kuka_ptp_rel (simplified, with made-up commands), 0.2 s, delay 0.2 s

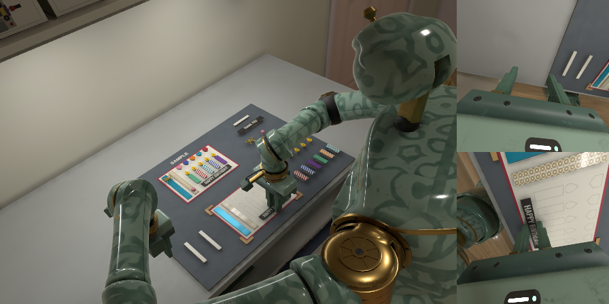R joints 62 24 -74 119 108 -132 60, 365 -63 21, 0 0 -100, 96 -27 0, 16. L joints 96 53 -90 104 121 -106 69, 493 270 110, 0 0 -100, -26 -96 0, 60. Torso joints 285. Base. Camera 35 591 893, 43 -60 -67, -85 -51 -8

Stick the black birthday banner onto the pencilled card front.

R: PTP_REL {A1 0.54, A2 -0.08, A3 -0.15, A4 0.06, A5 0.56, A6 -0.06, A7 0.39}
R: GRIP(31.4)
L: PTP_REL {A1 0.01, A2 0.07, A3 0.01, A4 0.10, A5 -0.01, A6 0.01, A7 0.02}
